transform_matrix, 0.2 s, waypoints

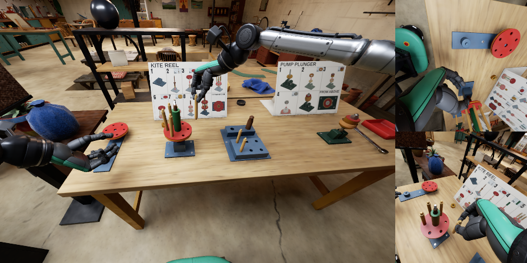R 589 -45 1021, -19 29 -94, 85 53 -1, 0, tips 15 37 124, 16 60 125, 7 45 63, -10 43 56, -22 42 51. L 478 239 932, 67 -73 -14, 9 -10 99, 32, tips 15 -24 124, 24 -70 126, 6 -71 125, -10 -40 66, -22 -39 59. Base. Head -5 32. Camera 170 -7 1247, 73 -7 -68, -9 -100 2
right matrix: -0.496 0.848 -0.186 0.589 0.799 0.530 0.286 -0.045 0.340 -0.007 -0.940 1.021; gripper: 0.000; thumb: 0.015 0.037 0.124; index: 0.016 0.060 0.125; middle: 0.007 0.045 0.063; ring: -0.010 0.043 0.056; little: -0.022 0.042 0.051
left matrix: 0.732 0.091 0.675 0.478 0.681 -0.101 -0.725 0.239 0.002 0.991 -0.135 0.932; gripper: 0.032; thumb: 0.015 -0.024 0.124; index: 0.024 -0.070 0.126; middle: 0.006 -0.071 0.125; ring: -0.010 -0.040 0.066; little: -0.022 -0.039 0.059
base: 0.000 0.000 0.000
head: -0.087 0.560

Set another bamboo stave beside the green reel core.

right matrix: -0.499 0.847 -0.183 0.592 0.797 0.531 0.288 -0.015 0.341 -0.002 -0.940 1.014; gripper: 0.001; thumb: 0.016 0.047 0.121; index: 0.017 0.051 0.122; little: -0.021 0.041 0.052
left matrix: 0.737 0.086 0.670 0.478 0.676 -0.097 -0.731 0.238 0.002 0.992 -0.129 0.932; gripper: 0.031; thumb: 0.016 -0.024 0.124; middle: 0.006 -0.070 0.125; ring: -0.010 -0.040 0.065
head: -0.084 0.558
